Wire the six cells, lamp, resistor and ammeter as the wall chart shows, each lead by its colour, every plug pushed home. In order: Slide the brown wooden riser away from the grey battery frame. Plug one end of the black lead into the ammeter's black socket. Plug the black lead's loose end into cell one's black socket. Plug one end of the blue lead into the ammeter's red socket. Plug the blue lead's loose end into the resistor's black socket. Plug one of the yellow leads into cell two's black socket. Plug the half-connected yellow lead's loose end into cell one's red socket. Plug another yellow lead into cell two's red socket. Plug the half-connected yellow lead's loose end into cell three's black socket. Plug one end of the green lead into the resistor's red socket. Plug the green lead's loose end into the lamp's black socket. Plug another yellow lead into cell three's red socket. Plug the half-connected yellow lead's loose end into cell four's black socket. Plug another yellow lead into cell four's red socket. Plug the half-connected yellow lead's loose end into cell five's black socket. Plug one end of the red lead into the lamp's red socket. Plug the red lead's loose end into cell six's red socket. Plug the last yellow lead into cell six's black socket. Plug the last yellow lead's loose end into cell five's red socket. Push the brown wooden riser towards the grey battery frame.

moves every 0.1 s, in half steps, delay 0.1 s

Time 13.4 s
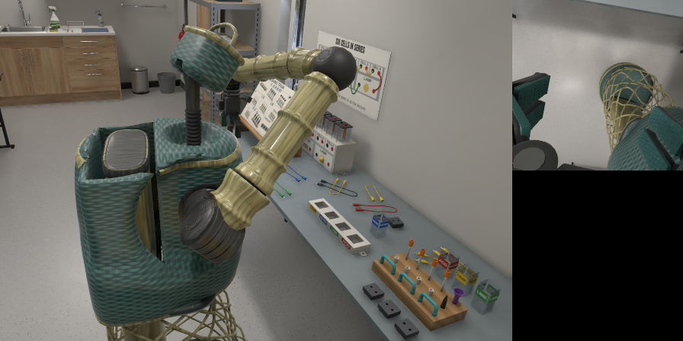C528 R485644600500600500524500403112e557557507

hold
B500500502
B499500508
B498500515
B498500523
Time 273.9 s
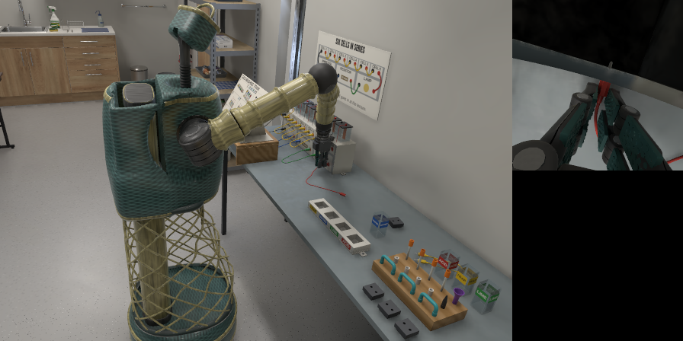C528 R600726709508600503538500408012e570592618

R522500509
R517500508
R514500505
R509500502
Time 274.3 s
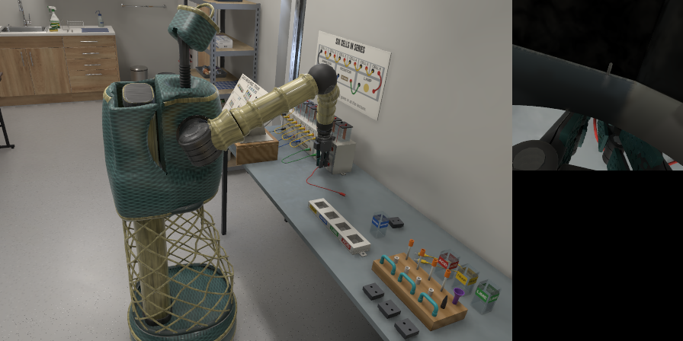C528 R602726710509600504538500408013e570592619

R501500501
R500500500
hold
hold
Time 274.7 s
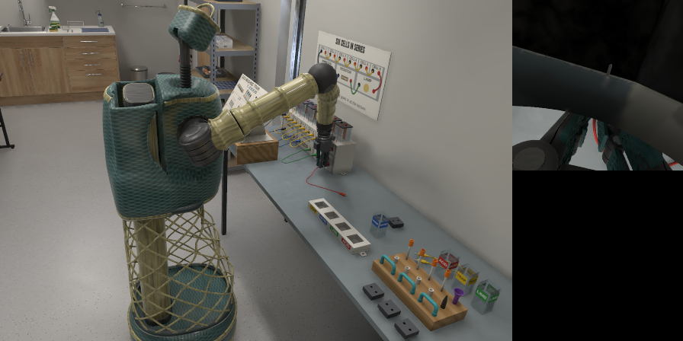C528 R602726710509600504538500408012e570592619

hold
hold
hold
hold
hold
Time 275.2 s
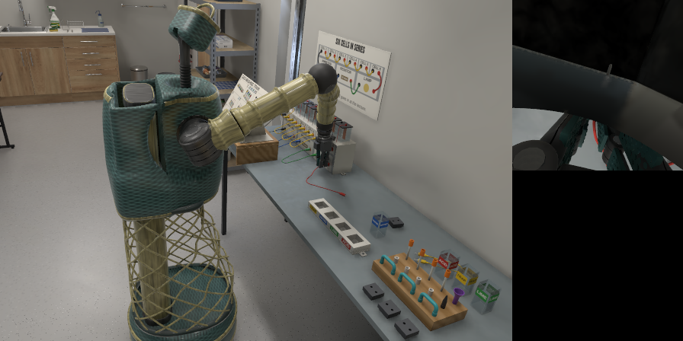C528 R602726710509600504538501408012e570592619

hold
hold
hold
hold
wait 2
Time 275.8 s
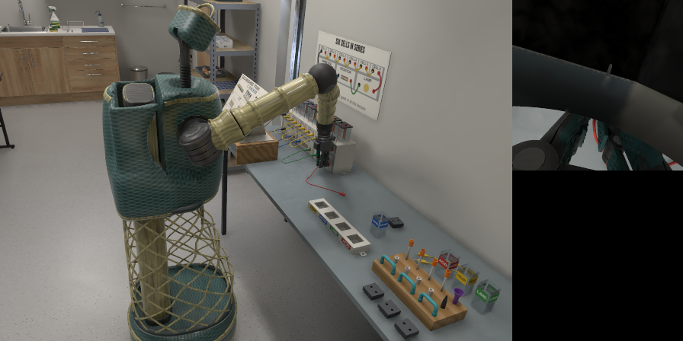C528 R602726710509600504538500408012e570592618

hold
hold
hold
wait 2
R501500501499500501515
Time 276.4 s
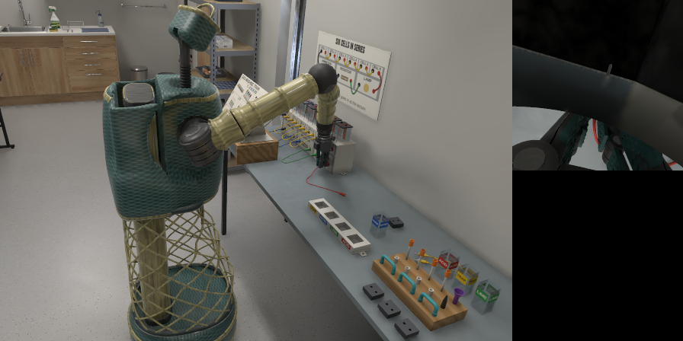C528 R602726710509600504538500408012e570592618

hold
R500500500
hold
R500496500
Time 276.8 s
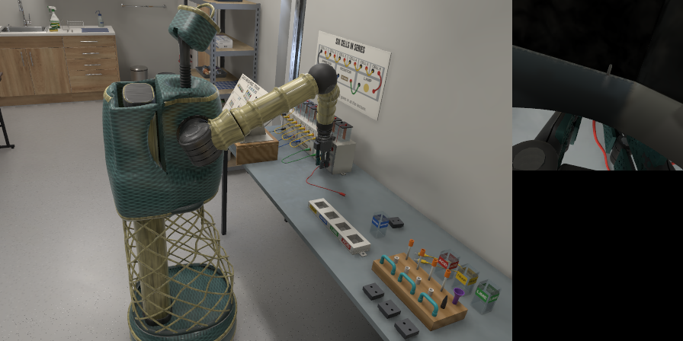C528 R602726710509600504538500408028e570592619

R494480497499502501500
R490462496499502501504e494476483
R490454493499504501500e492472482
R492458490500508500500e491470483
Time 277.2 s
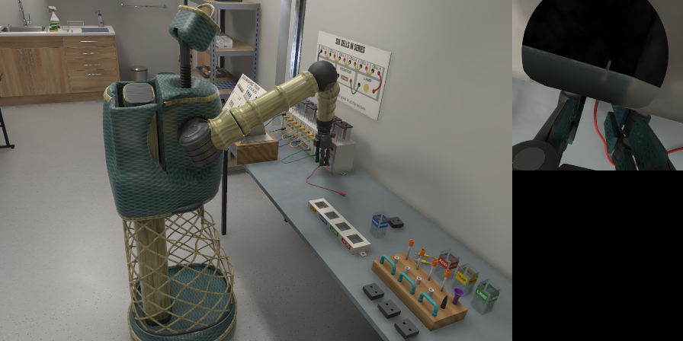C528 R600721710508600503537500407032e569589617

R499472483500514500500
R507484471499520501500
R515490451500528503500
R521492435500534503500
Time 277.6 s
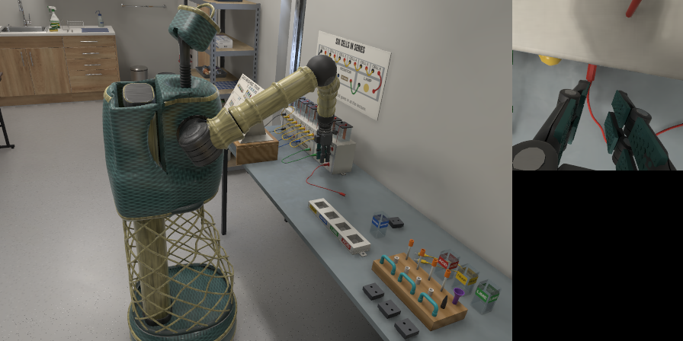C528 R601715704508600502525500403032e567583614

R525494422499540501500e499476459
R524498417497542503500e499478456
R529498415499544504500e498478458
R529500415500544503500e498480458
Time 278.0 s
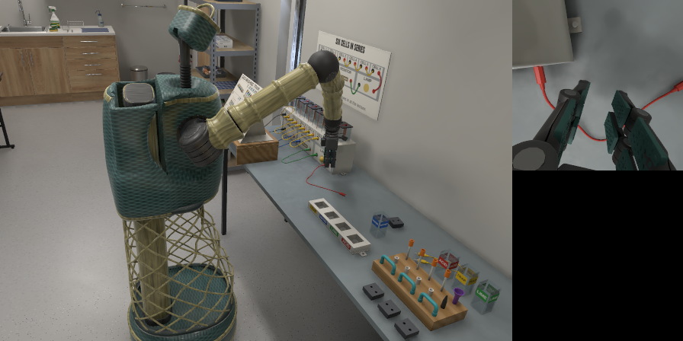C528 R607714687507600500494500400032e567577605

R529500415500542503500e498480458
R526502415500542503500e498484460
R527504417499542501500e498486460
R525508420499540501500e500490465
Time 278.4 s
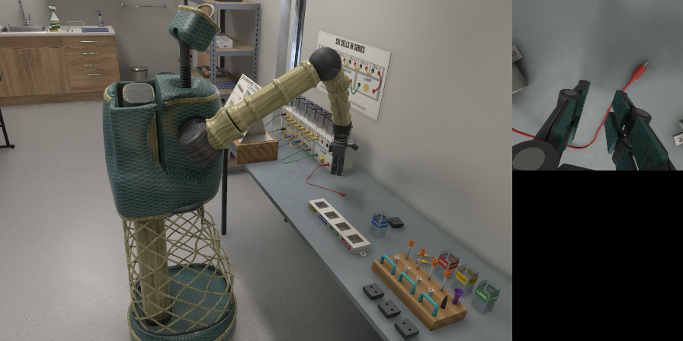C528 R613714668504600499462501408032e567573595

R522512431500534503500e501496472
R517518445500528503500e505502480
R511522467500518500500e507508493
R505524486499508499500e506510503
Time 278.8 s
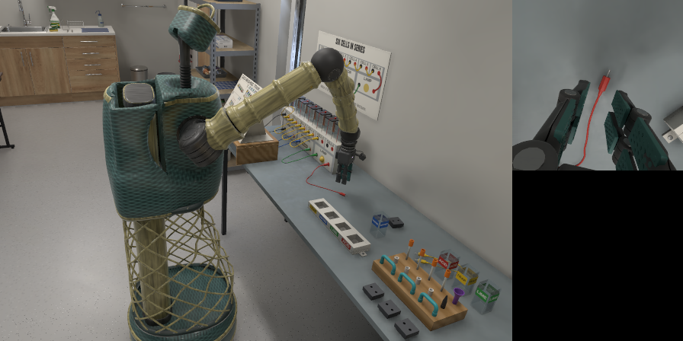C528 R618718654503600498440500420032e567572588

R500516494e505508507
Re502502504
hold
R499498501
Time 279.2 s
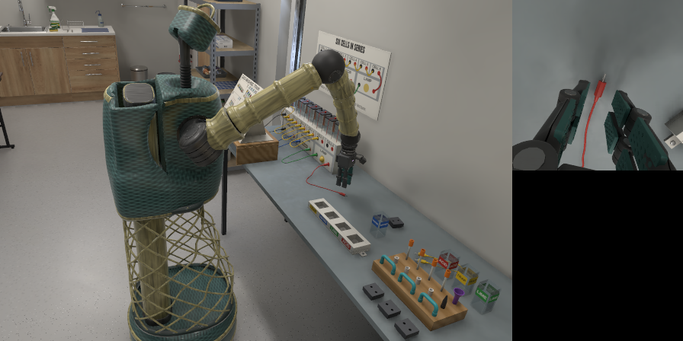C528 R618720652503600498439500421032e568574588

hold
hold
R493522505500502500500
R486546506501506501500
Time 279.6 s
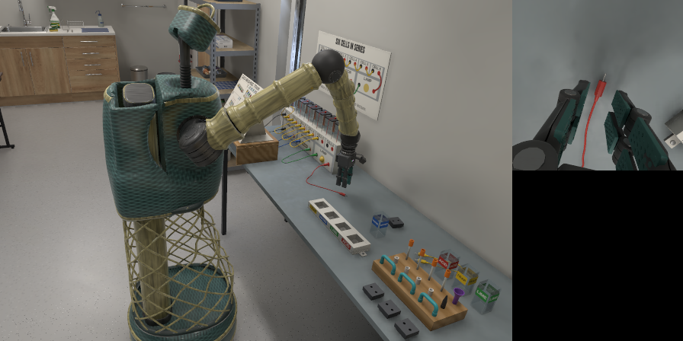C528 R618721653503600498439500421032e568574588

R488552508501506501500
R492546506500504500500
R494540503
R497534500e512522511
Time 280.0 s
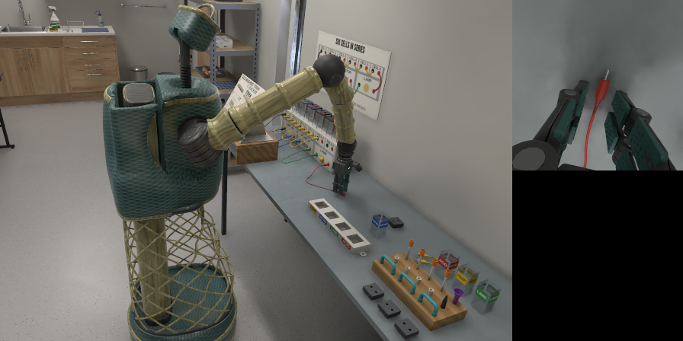C528 R616732654502600498436500423032e570579594

R499520499
hold
R500508500500500500490
R500508500499500499490
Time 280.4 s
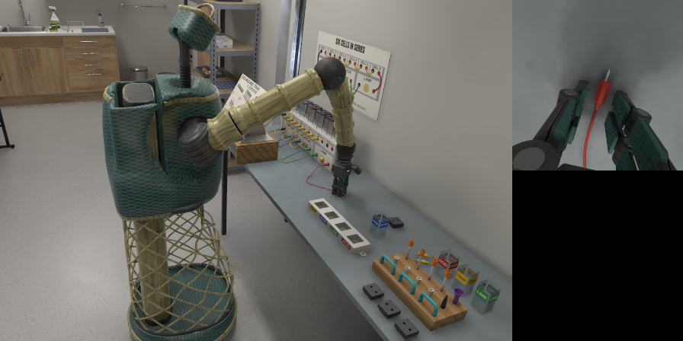C528 R616734654502600498436500423032e572581595

R500508500499502499471
hold
hold
hold
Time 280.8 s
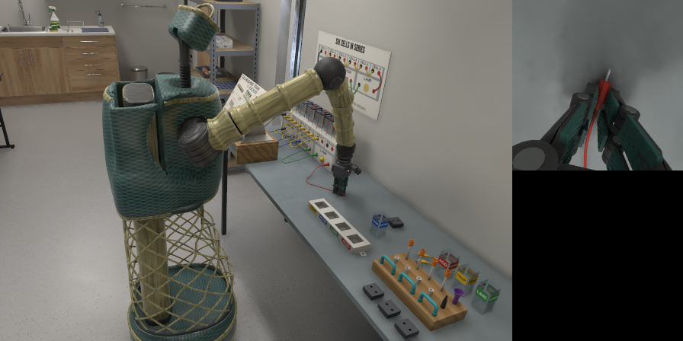C528 R615734654502600498435500424012e572581595

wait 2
R500482500499498499500
R499456501
R495432506500492500500e480462474
R492424509500486500500e481462464
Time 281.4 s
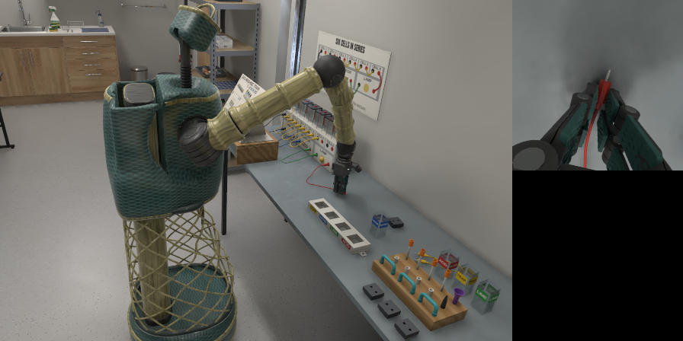C528 R616730654503600498436500423012e570578595

R492422515500476500500
R490422523500466500500
R482428535500458500500
R475438548500456500500e491486483
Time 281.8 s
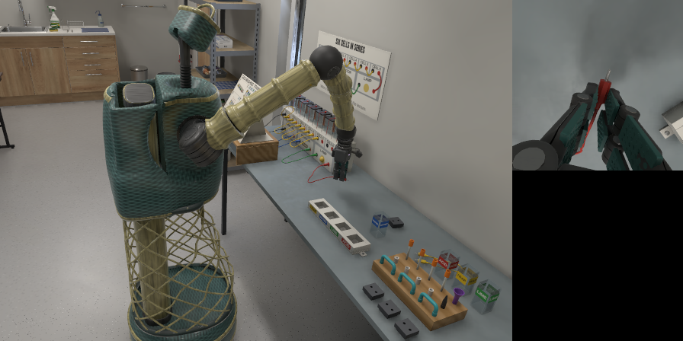C528 R613713657503600498451500413012e565569588

R470456557500456500500
R469468564500456500500
R465480571501456501500
R461488575500458500500e508514529
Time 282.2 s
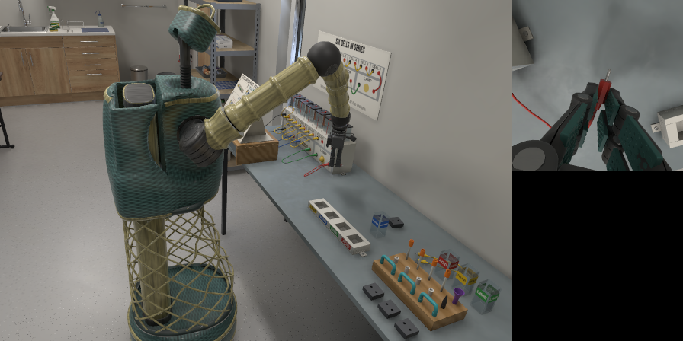C528 R607702669504600499483500401012e563567588

R463496577500460500500e509518535
R463500580501462501500e506520541
R467502575501464501500e506522541
R473500568501468499500e506522535
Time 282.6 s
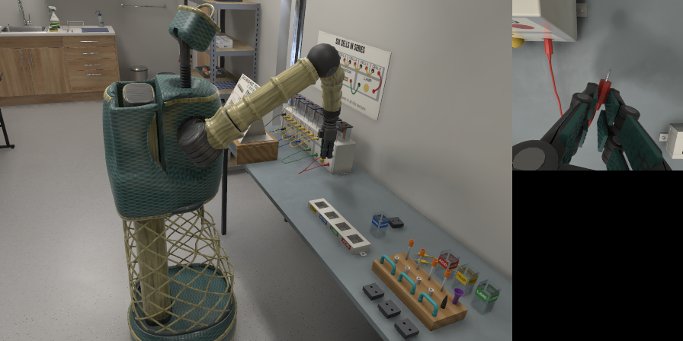C528 R599701687503600500515500401012e565571596

R481502556501474499500
R494502546501480499500
R506502532500488500500
R512504519501494501500
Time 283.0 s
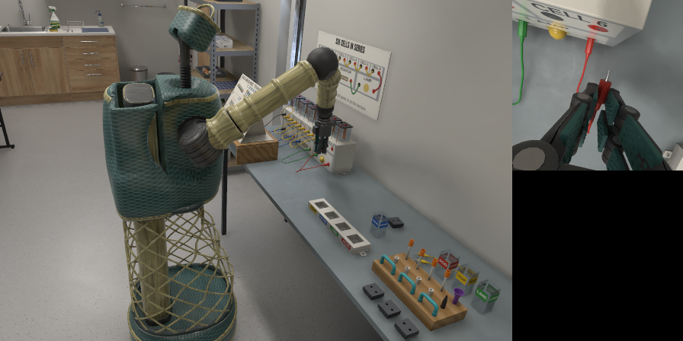C528 R595701700504600501535500406012e565575603

R510502509
hold
hold
hold
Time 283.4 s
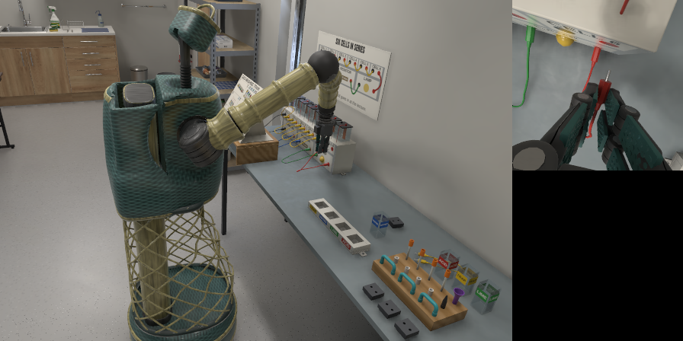C528 R596702702503600502538500407012e567577605

hold
hold
R509502508499498499500
R515504516
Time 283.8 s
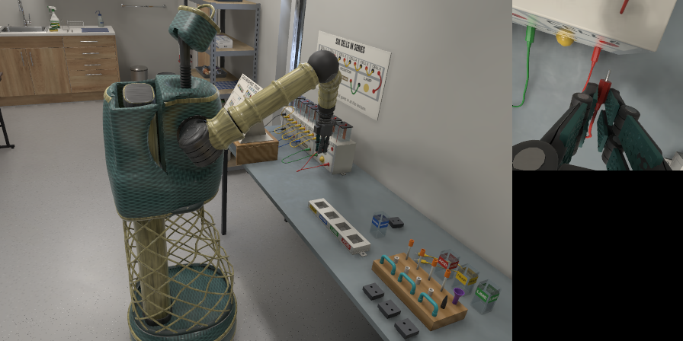C528 R597702702503600502538500407012e567577605

R516504518
R516502512
R512500508
R512498508
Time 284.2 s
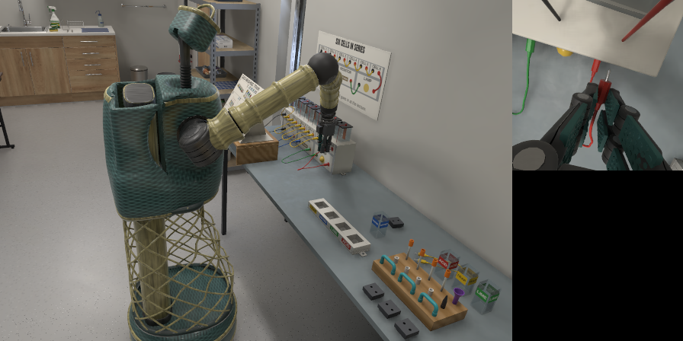C528 R600703706503600501538500408012e567580608

R512500508e507510501
R513500506e508512500
R519500506
R519498506
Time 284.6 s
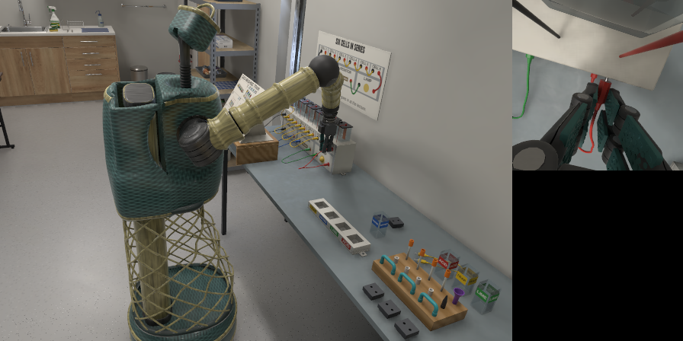C528 R603703707503600501539500408012e569582608

R520498508
R524500506
R519500503
hold
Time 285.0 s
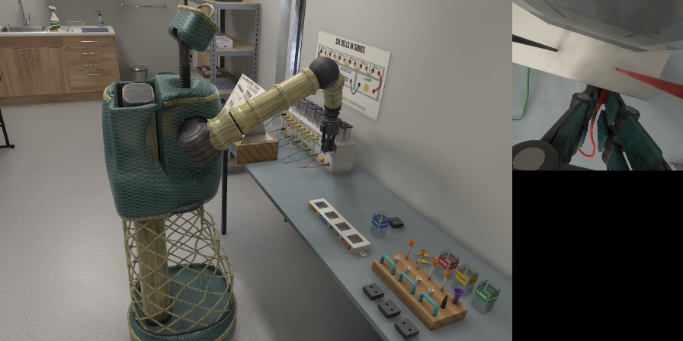C528 R605703708502600500539500408012e569584609

R511500502
R506500500
R504500498
hold
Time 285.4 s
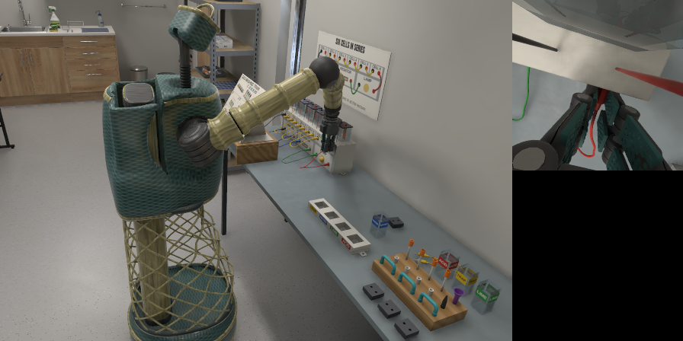C528 R605703708502600501539500408012e569584609

hold
R503498500
R503498500500502497516
hold
hold
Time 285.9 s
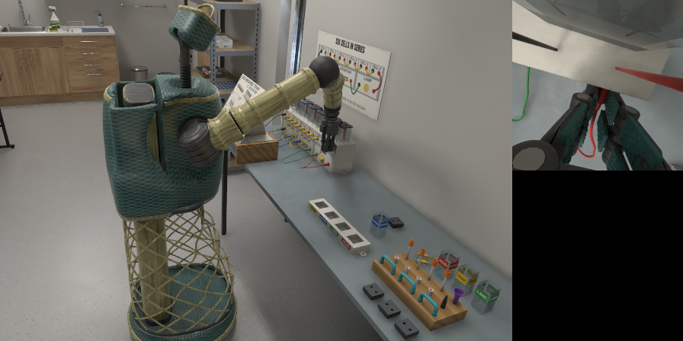C528 R605703708503600501538500408015e569583609

hold
R499498499
R496480496500498500500
R494462489500496500504e496482478
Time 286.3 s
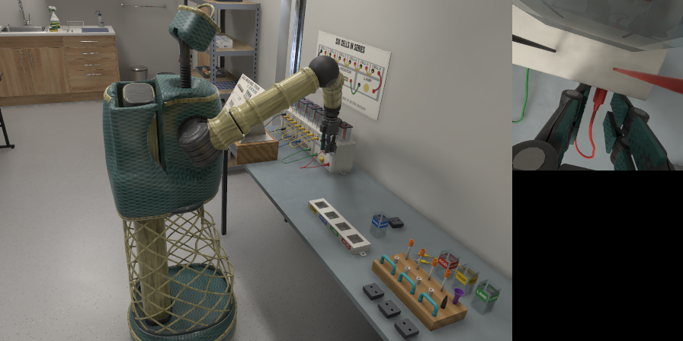C528 R605702708504600501538499408028e569583609

R499462477500492500500
R507476463500486500500
R523488442500478500500
R533498425500472500500e522506423
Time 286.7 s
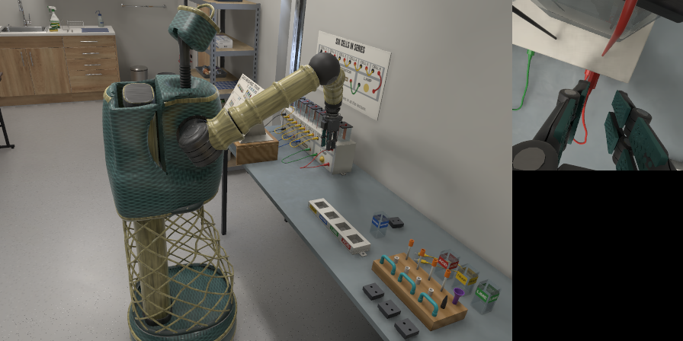C528 R605695703504600501544499410032e568579602

R538500413501468501500e525512410
R541500407501464501500e521512408
R539500406500464500500e517514407
R538500408499464499500e513518409
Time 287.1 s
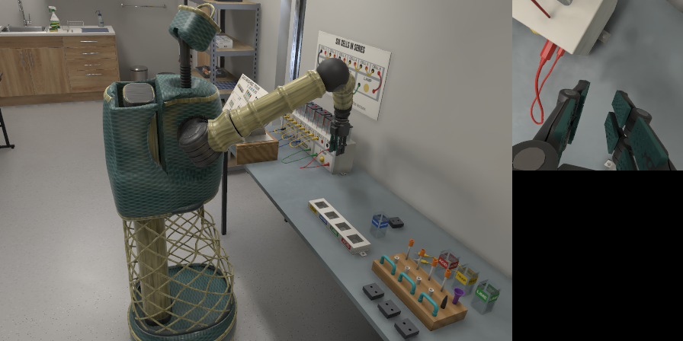C528 R613695684503600503565500424032e573580584

R541500407499464499500e510518412
R541500405500464500500e507520412
R541500405500464500500e503522413
R541500405499464499500e500524416
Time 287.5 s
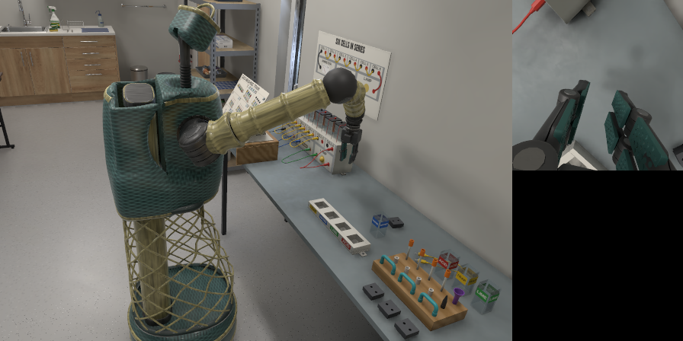C528 R623695663502600504583500445032e575584563

R541500407499464499500e499524421
R540500409500464500500e498526425
R541500410500464500500e495526428
R542500409499464499500e493526431
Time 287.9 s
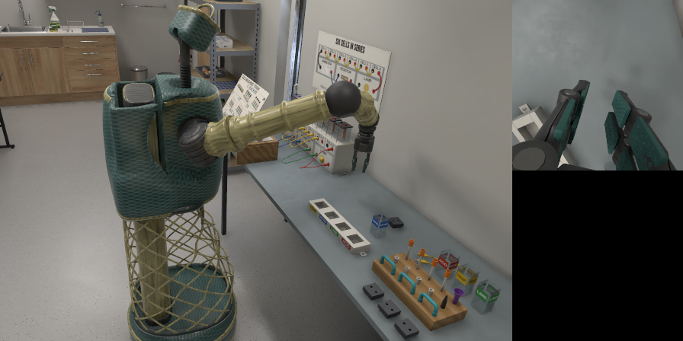C528 R632695642501600504595500470032e575590544

R541500407499464499500e491528432
R539500406500464500500e488528435
R539500406500464500500e487526440
R540500409499464499500e486524444
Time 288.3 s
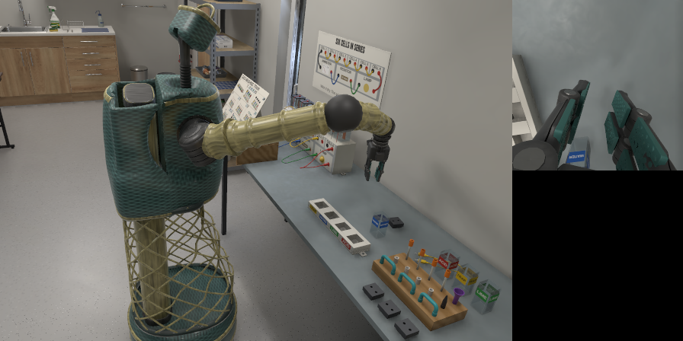C528 R641695621500600504600500498032e573596528

R540500409499464499500e488526448
R541500407499464499500e486528450
R541500407499464499500e488526457
R541498407499464499500e487526458
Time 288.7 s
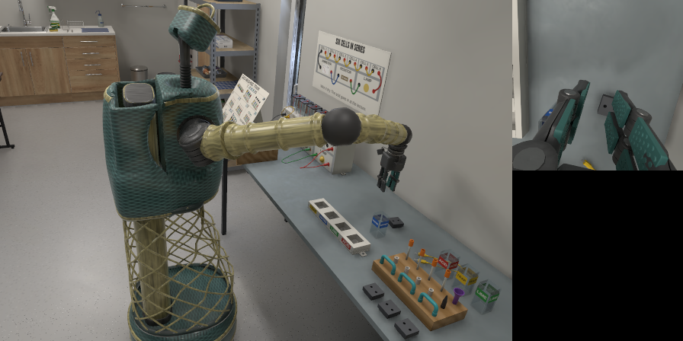C528 R650695601499600504597500526032e570602516

R541498407499464499500e488524462
R541500407500464500500e489522468
R541502407500464500500e490524472
R540502409499464499500e492526473
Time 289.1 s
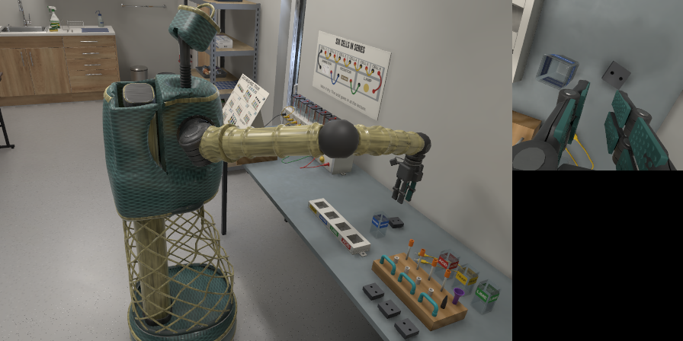C528 R660695580498600504586500551032e567608507

R540504409499464499500
R538510410499462499500
R537518415499460499500
R534526421499462499500e501532490
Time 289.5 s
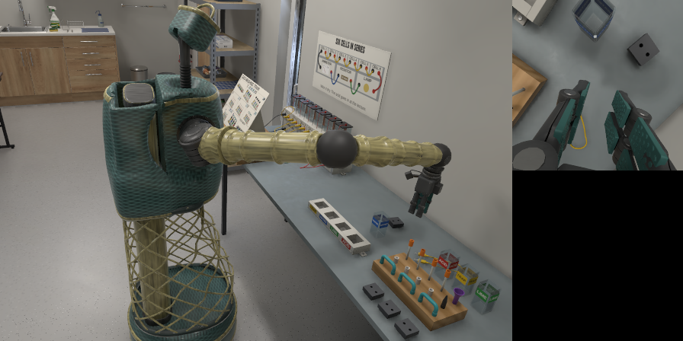C528 R669697559497600503568500573032e566613503

R525540439499466499500
R517550461499470499500
R510562480500474497500
R505572488500478497500
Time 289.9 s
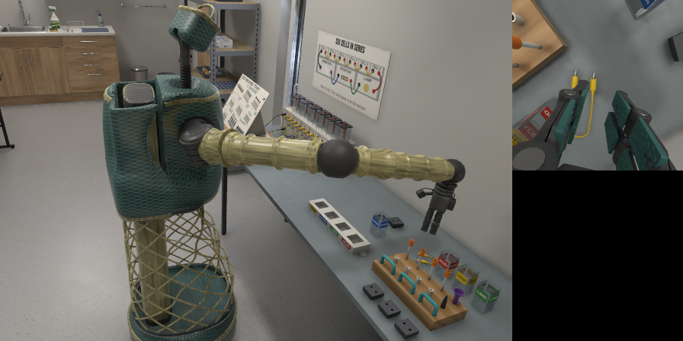C528 R675705545496600502546500589032e567620502

R501566493499486499500
R501550496500494500500e507524504
R500526500500498500500e503518500
R499506501
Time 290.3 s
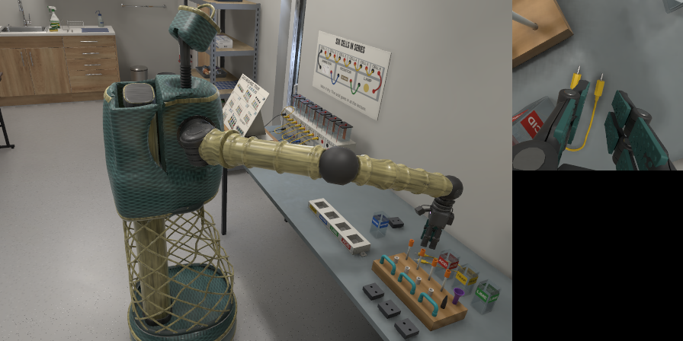C528 R676719543496600502535500594032e569626503

hold
hold
hold
hold
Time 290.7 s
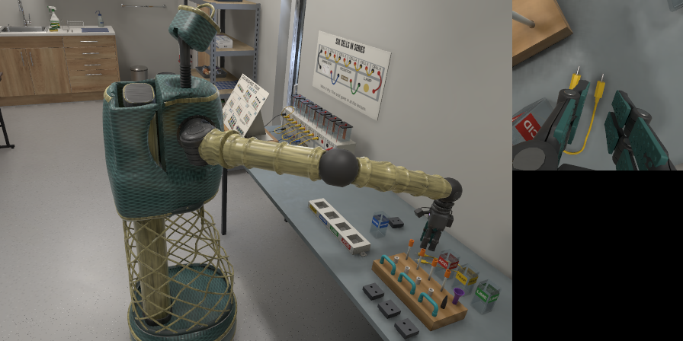C528 R676721543497600502535500594032e569627503

hold
R499496501
hold
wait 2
R501514501500496500500
